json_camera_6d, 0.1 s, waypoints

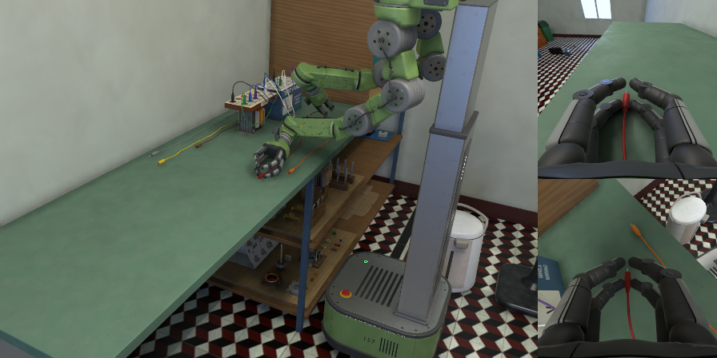R 239 -293 2093, 42 41 81, 52 62 -59, 3, tips 18 -10 147, 18 9 147, -18 11 147, -18 -11 147. L -24 -32 1680, -45 63 -64, -89 -22 40, 4, tips 18 10 147, 18 -10 147, -18 -15 148, -18 10 147. Base. Camera 742, 3 -90 -44
{"right": {"position": [0.239, -0.293, 2.093], "rotation": [0.743, -0.667, -0.053, 0.518, 0.623, -0.586], "gripper": 0.003, "thumb": [0.018, -0.010, 0.147], "index": [0.018, 0.009, 0.147], "middle": [-0.018, 0.011, 0.147], "ring": [-0.018, -0.011, 0.147]}, "left": {"position": [-0.024, -0.032, 1.680], "rotation": [-0.108, -0.747, -0.656, -0.887, -0.224, 0.403], "gripper": 0.004, "thumb": [0.018, 0.010, 0.147], "index": [0.018, -0.010, 0.147], "middle": [-0.018, -0.015, 0.148], "ring": [-0.018, 0.010, 0.147]}, "base": [0.000, 0.000, 0.000]}

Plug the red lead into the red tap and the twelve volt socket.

{"right": {"position": [0.239, -0.293, 2.093], "rotation": [0.741, -0.670, -0.055, 0.518, 0.622, -0.588], "gripper": 0.003, "thumb": [0.018, -0.010, 0.147], "index": [0.018, 0.010, 0.146], "middle": [-0.018, -0.009, 0.137], "ring": [-0.018, 0.008, 0.138]}, "left": {"position": [-0.025, -0.040, 1.678], "rotation": [-0.112, -0.742, -0.661, -0.882, -0.232, 0.410], "gripper": 0.004, "thumb": [0.018, 0.010, 0.147], "index": [0.018, -0.010, 0.147], "middle": [-0.018, -0.002, 0.144], "ring": [-0.018, 0.009, 0.147]}, "base": [0.000, 0.001, 0.000]}
